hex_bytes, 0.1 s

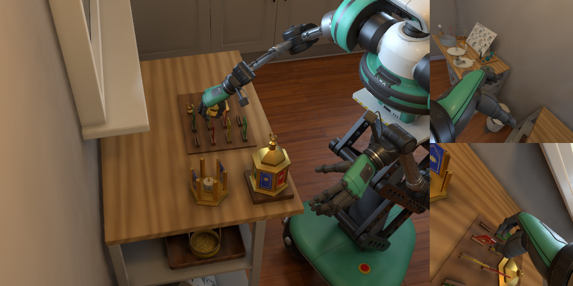R -13 1169 1342, -3 98 20, -99 1 -16, 19, tips 15 30 124, 24 64 125, 6 64 125, -10 40 66, -21 39 60. L 241 906 783, -79 58 19, 25 3 97, 96, tips 15 12 123, 21 -106 124, 4 -106 125, -13 -107 122, -28 -104 102. Base. Camera 1298, 0 70 72, 100 1 0

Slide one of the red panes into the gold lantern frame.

806801822800800800CD2800800800800800800800800800800800800800800800800800800800800800000800800800800800800800800800800800800800800800800800800
